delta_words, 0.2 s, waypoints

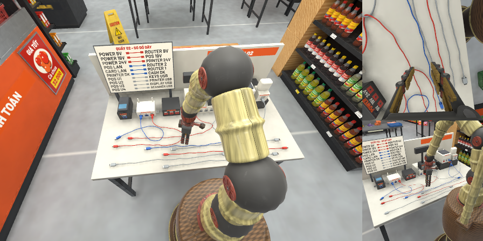R 29 855 477, -4 100 2, -18 1 -98, 50. Base. Camera 1734, 0 82 58, 100 0 0

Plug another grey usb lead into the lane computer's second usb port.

R left 37 down 4 near 29 ccw 11 B501500500
